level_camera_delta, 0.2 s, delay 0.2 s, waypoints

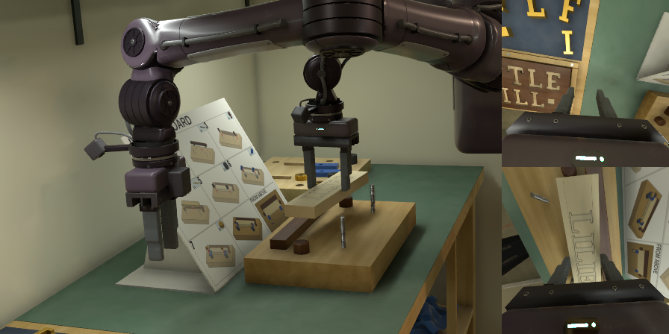R 120 386 1508, 1 100 0, -88 0 48, 58. L -149 369 1138, 0 100 0, 30 0 95, 42. Base. Camera 514, -1 22 97, 100 6 0

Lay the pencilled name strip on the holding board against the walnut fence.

R493523484499486501490 L500500500500500500500 B500500500
